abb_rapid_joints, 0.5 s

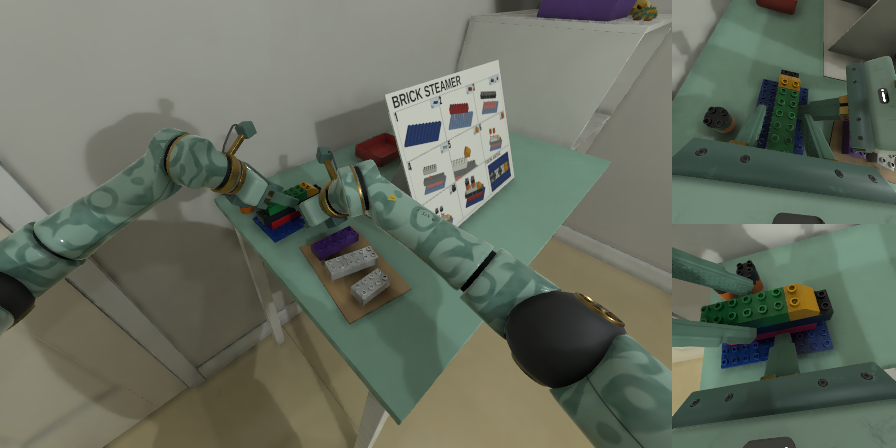R joints 91 -12 -70 55 -139 59 -13, 666 223 21, 38 63 -68, 86 -51 0, 0. L joints 63 56 -33 110 -135 74 -15, 655 270 65, 63 -38 -67, -52 -85 -1, 50. Torso joints 120. Base. Camera 253 25 395, 71 23 -67, 31 -95 0
T_ROB_R: MoveAbsJ [90.6,-12.3,-69.8,55.2,-138.9,58.9,-12.5], vmax, fine, tool0;
T_ROB_R: g_MoveTo 0.0;
T_ROB_L: MoveAbsJ [62.9,56.3,-33.1,109.7,-135.3,74.2,-14.9], vmax, fine, tool0;
T_ROB_L: g_MoveTo 49.6;
Set_torso [119.8];
Set_base [0.0,0.0,0.0];

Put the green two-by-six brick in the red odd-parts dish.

T_ROB_R: MoveAbsJ [90.1,-13.7,-70.1,51.8,-137.8,58.8,-14.4], vmax, fine, tool0;
T_ROB_L: MoveAbsJ [62.8,56.3,-33.0,109.3,-135.1,73.9,-15.2], vmax, fine, tool0;
T_ROB_L: g_MoveTo 0.1;
Set_torso [118.7];
Set_base [-0.1,0.1,0.0];
